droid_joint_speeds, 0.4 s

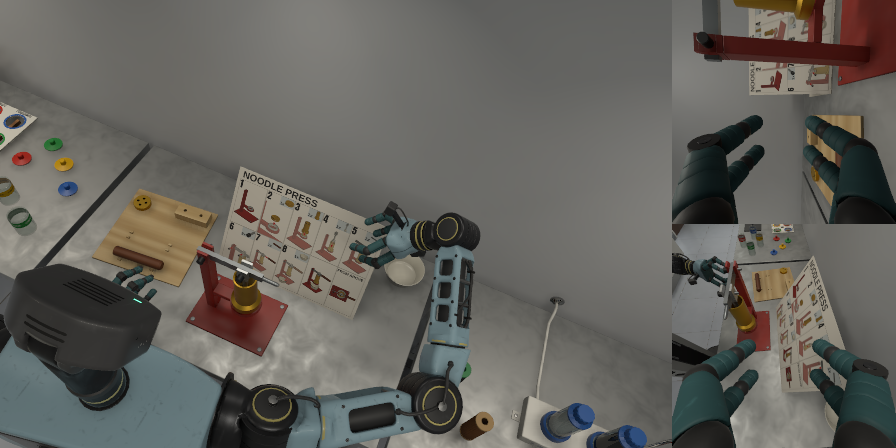R joints 66 71 -44 83 120 -91 30, 503 -333 380, 18 69 -71, 97 -26 0, 58, tips 19 -37 131, 19 37 131, -19 38 131, -19 -37 131. L joints -50 23 -5 132 -40 8 52, 370 153 165, 90 -43 -10, -11 1 -99, 43, tips 19 30 131, 19 -30 131, -19 -30 131, -19 30 131. Torso joints 790. Base. Camera -96 -274 1281, 57 1 -82, 21 -97 13

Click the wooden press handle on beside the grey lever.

[0.00, 0.00, 0.00, 0.00, 0.00, 0.00, 0.00, 0.48, 0.000, 0.000, 0.000, 0.000, 0.000, 0.000, 0.000, 0.000, 0.000, 0.000, 0.000, 0.000, 0.10, 0.70, 0.21, 0.05, 0.56, -0.95, 0.32, 0.61, 0.000, 0.000, 0.000, 0.000, 0.000, 0.000, 0.000, 0.000, 0.000, 0.000, 0.000, 0.000, 0.000, 0.000, 0.000, 0.000]
